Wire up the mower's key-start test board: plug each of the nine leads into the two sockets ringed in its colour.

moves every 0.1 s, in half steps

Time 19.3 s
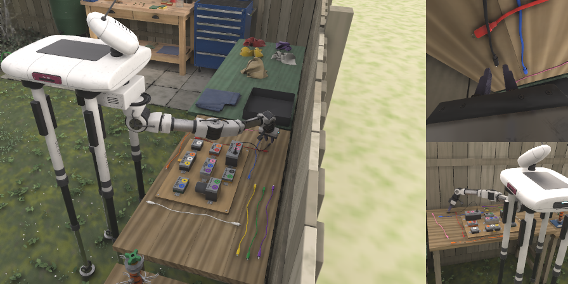C535 R597787673521590539413499549026e509724602

hold
R500500500
hold
hold
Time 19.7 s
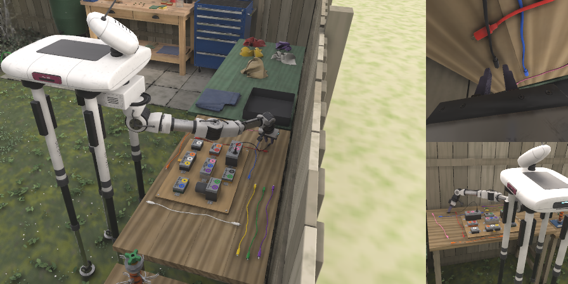C535 R597788673521590539413500548026e509724602

hold
R500516503501506499500
R503530505501512499500
R502532504500512500500
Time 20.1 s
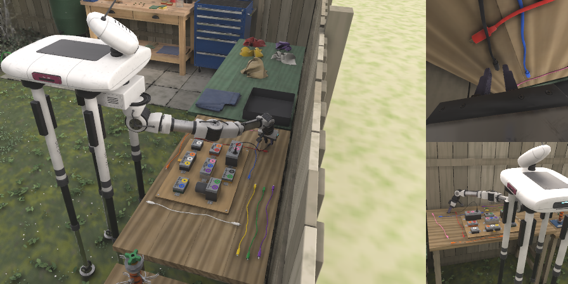C535 R597791674523589538414500552026e508726602

R501518501499506499474
R500508500
R500504500500500500500
hold
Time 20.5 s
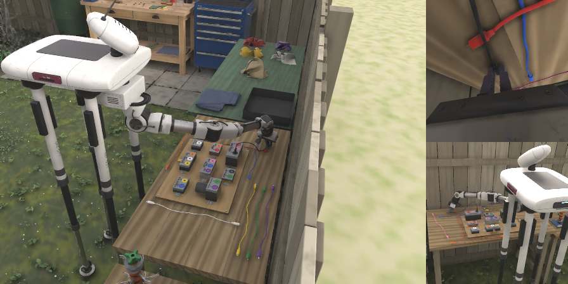C535 R597793674524590537416501554011e508727603

hold
hold
R500498500
R500482500
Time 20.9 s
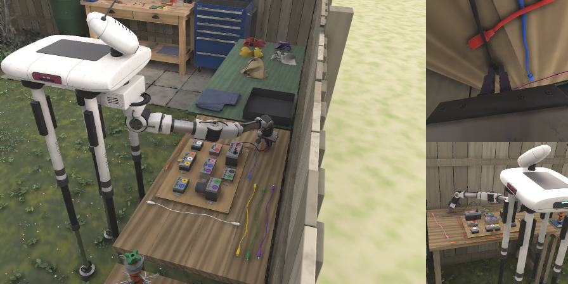C535 R597793674524590537416500554010e508727603

R500460500
R500432497495508503500
R495414493489518509500e510440504
R482402478481530515500e510426501
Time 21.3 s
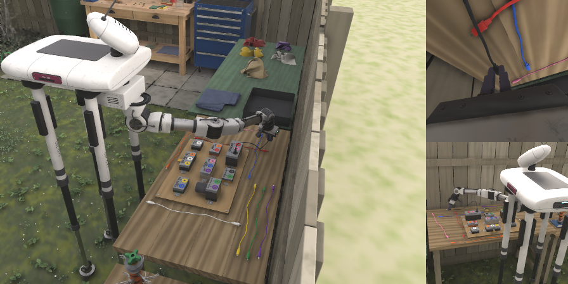C535 R597781674524591533419500559010e509720602

R467402459477538520500e508424488
R448418438476542524500e505434467
R435440420478544528500e502444453
R423466409478544531500
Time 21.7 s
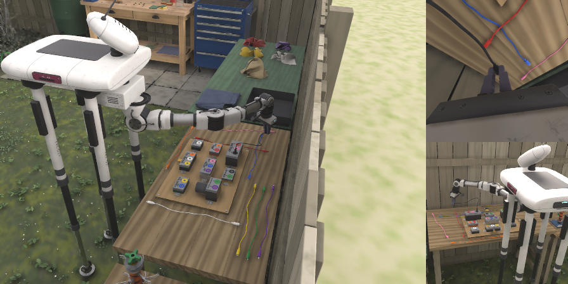C535 R588764663516598512439500579010e510706595

R418484405481544534500
R417494404483544534500
R417500404485544535500e491492433
R417502404489544536500e486496426
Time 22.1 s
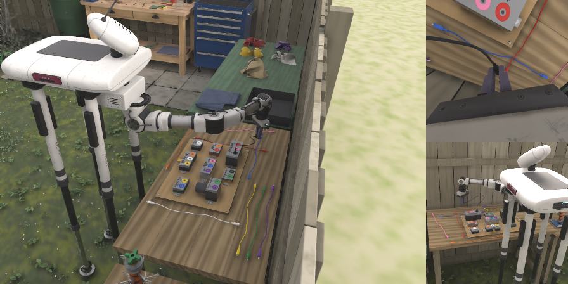C535 R573762646498600499462500592010e509703581

R417500404492544536500e483500423
R417502404495544539500e477512418
R417502404498544538500e471516412
R417502404501544538500e462522404
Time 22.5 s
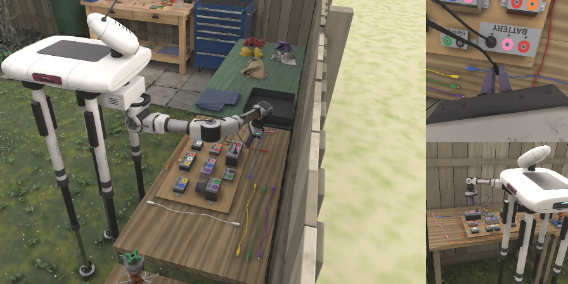C535 R557762626473596498492500600010e505704564

R415506406502544537500e456526402
R418514408506544538500e449528404
R423526412509544538500e442518408
R439536430512544535500e448526426
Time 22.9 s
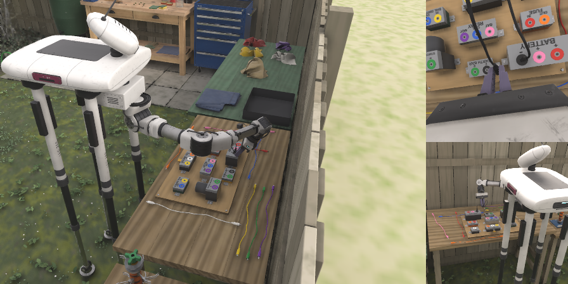C535 R539765605449585514526499597010e495708545

R458542454512542532500e459540450
R479546479511534526500e474548475
R493540493510526519500e488540489
R500522500506514511500
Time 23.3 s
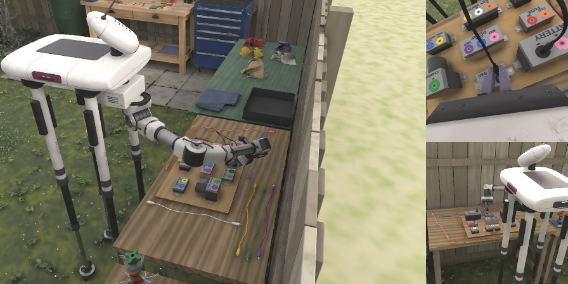C535 R534773598440572534549500587010e489716538

hold
hold
hold
hold
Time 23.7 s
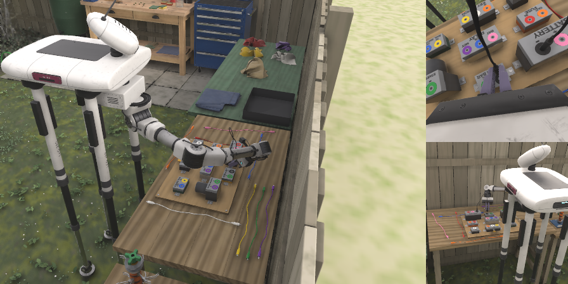C535 R534774598439571536551500586010e489717538

hold
R505514497506500508500
R511528494511500518500
R511530494509500516500
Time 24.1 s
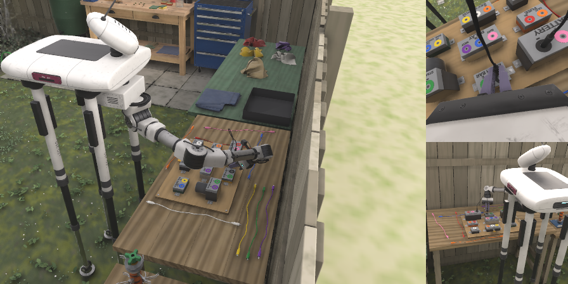C535 R535777598436566539551499586010e491721541

R507520498505500507500
R503514500
R501512499
R507510495
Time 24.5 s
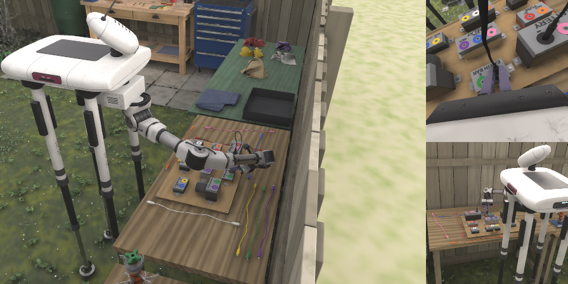C535 R536780597433563540551499586010e492724543

R511510494
R507518495
R500526500
R499530501
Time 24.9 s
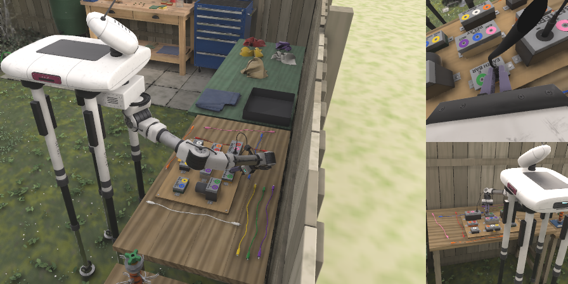C535 R537781597433562541551499586010e493725545

R499532501
R499532501
hold
hold
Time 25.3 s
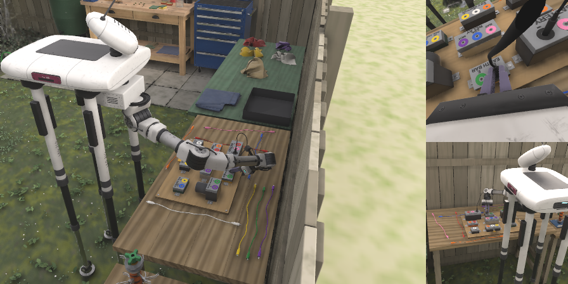C535 R537781597432561541551499586011e493726546

hold
hold
hold
R496530502
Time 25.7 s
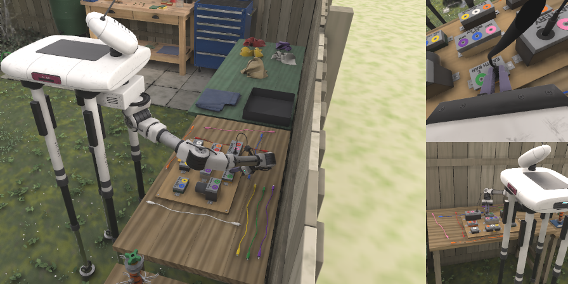C535 R537781597432561541551499586011e493726546

R493534505
hold
hold
hold
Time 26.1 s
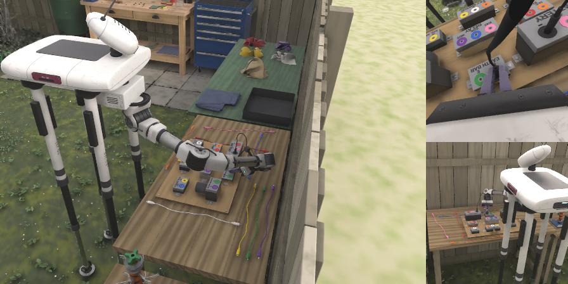C535 R537783597433562541551499586011e493726545

R499510501
R500500500e500488494
R500498500
hold
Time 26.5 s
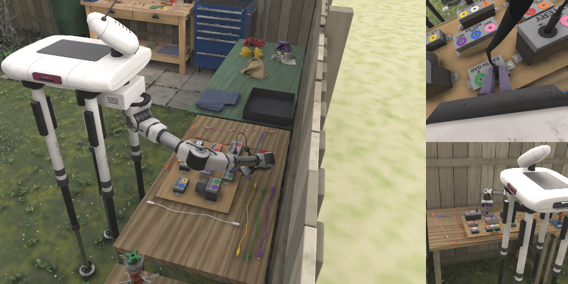C535 R537783597433563540551499586011e492725544

hold
hold
R500496500500500500515
hold
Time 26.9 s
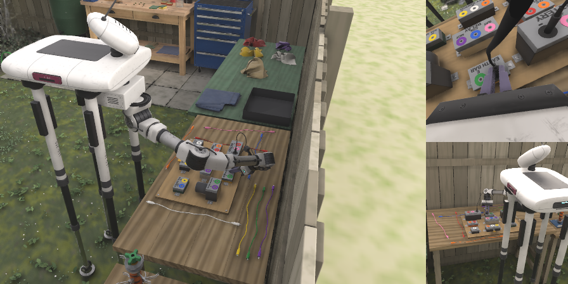C535 R537783597434563540551499586011e492725544

hold
hold
hold
hold
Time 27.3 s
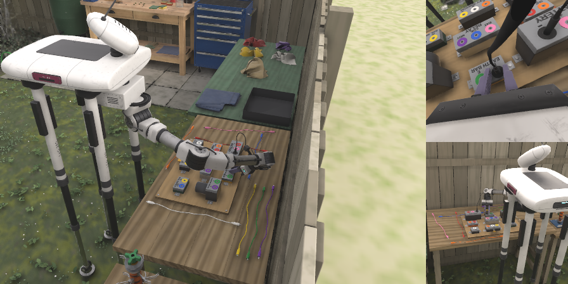C535 R537782597434563540551499586026e492724544

R503500500
R512490492
R525478484
R534470480
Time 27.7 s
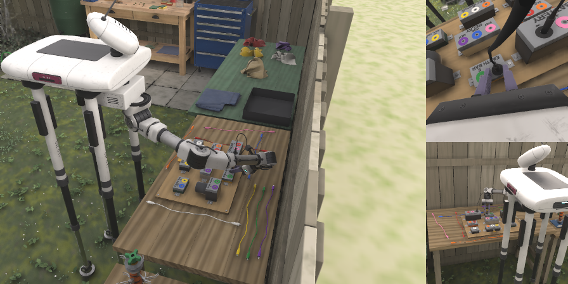C535 R539780596434563540551499586026e493723546

R534466480500500497500
R522468487489500482500
R507468493481500470500e479444457
R491466489484500475500
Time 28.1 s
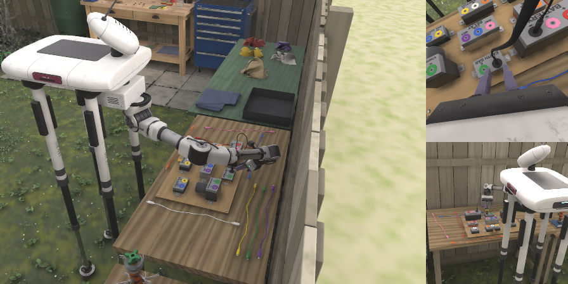C535 R544773593441572536551499586026e493717544

R479462481494498489500
R469452472497490495500
R458436466497478495500
R450422460495464490500e470418471
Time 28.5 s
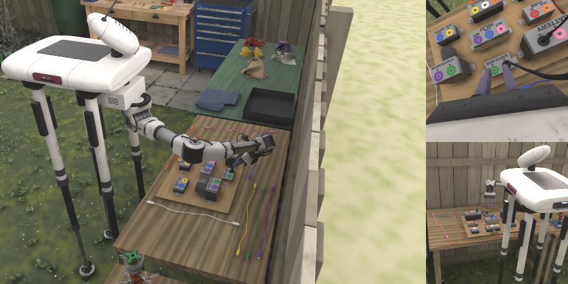C535 R538763588444578529545499589026e487709536

R444416461495454488500e466386478
R442412469495446485500e462378485
R440412486496440483500e460402488
R444414514499438480500e467424495
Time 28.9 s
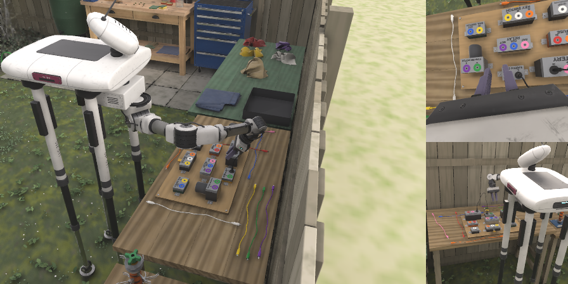C535 R526746582447585506510499600026e480687532

R450422541499438480500e479438505
R460438569502438480500e500454521
R471456589505438483500e519468533
R478476603508438483500e533484541
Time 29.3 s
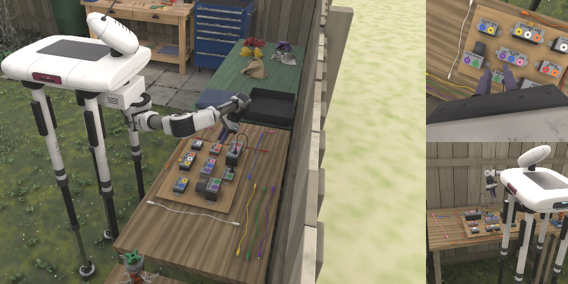C535 R517733594462592486466500594026e478677535

R482490607509438484500e541492544
R483506609512438484500e544502547
R486518608513438485500
R488528607515440486500
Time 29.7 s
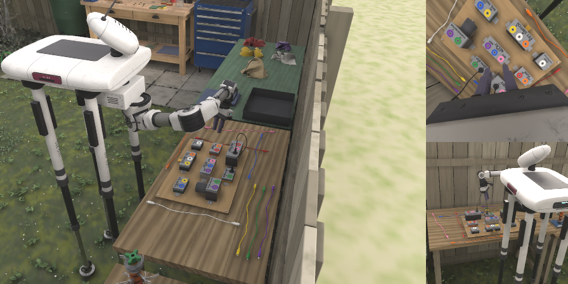C535 R514733613479596480433500574026e487676545

R489536605516440488500e548528551
R490542604518438489500e545532551
R492544602519438490500e542536549
R493546601521438495500e541546550
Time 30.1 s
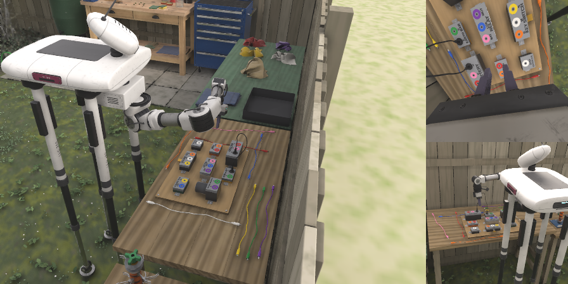C535 R511741637496599487406501534026e497683556

R491546600522438496500e537546552
R490546601521440497500
R490544601520440499500e536568553
R490546601520438502500e533576559
